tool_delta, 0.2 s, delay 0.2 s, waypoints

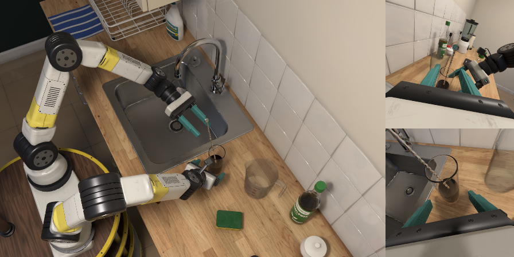R 81 1348 634, 34 75 57, 85 0 -52, 98. L 49 1212 734, 69 26 -67, -68 -7 -73, 52. Camera 2337, 1 86 52, 100 -1 0

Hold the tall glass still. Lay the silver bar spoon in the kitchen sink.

R515500545500502500500 L501500532501501499500
